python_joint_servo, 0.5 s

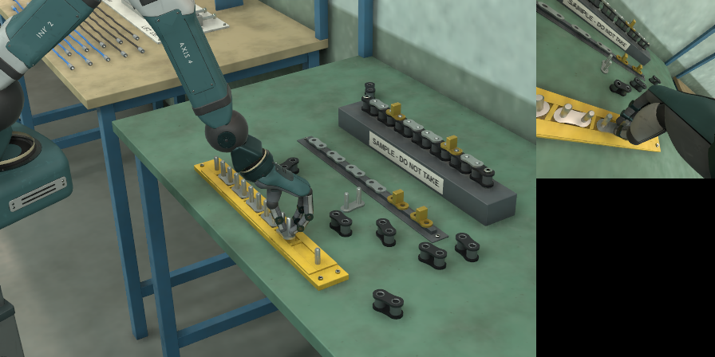R joints 44 40 122 -15 -3, 429 -333 45, -6 2 -100, 75 -66 -5, 2, tips 16 36 124, 21 53 125, 4 53 125. Torso joints 743. Base. Camera -566 -1304 950, 60 62 -50, 70 -72 -5
arm.servo_j([0.762, 0.694, 2.121, -0.267, -0.045])
arm.gripper.move(0.002)
arm.move_thumb(0.016, 0.036, 0.124)
arm.move_index(0.021, 0.053, 0.125)
arm.move_middle(0.004, 0.053, 0.125)
torso.move(0.743)
base.move(0.000, 0.000, 0.000)

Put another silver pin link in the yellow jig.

arm.servo_j([0.752, 0.716, 2.126, -0.321, -0.049])
arm.gripper.move(0.000)
arm.move_thumb(0.016, 0.040, 0.123)
arm.move_index(0.021, 0.051, 0.124)
arm.move_middle(0.004, 0.051, 0.124)
